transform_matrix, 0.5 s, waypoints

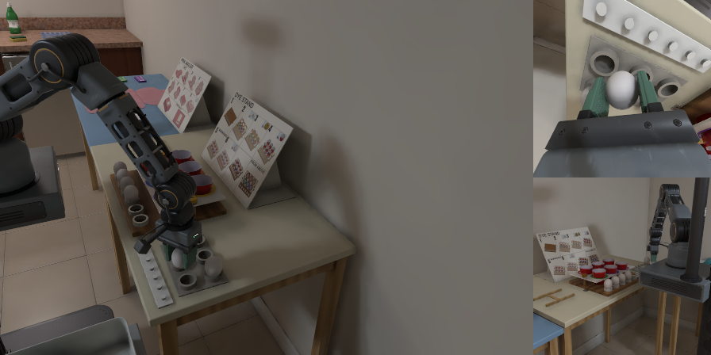R 410 -343 68, 1 0 -100, -55 83 -1, 43. Base. Camera 220 -1050 705, 44 75 -49, 88 -48 6
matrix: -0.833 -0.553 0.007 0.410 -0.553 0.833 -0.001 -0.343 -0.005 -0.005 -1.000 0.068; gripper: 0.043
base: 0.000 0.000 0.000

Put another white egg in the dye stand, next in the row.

matrix: -0.417 -0.909 0.004 0.384 -0.909 0.417 0.006 -0.170 -0.007 -0.001 -1.000 0.086; gripper: 0.037
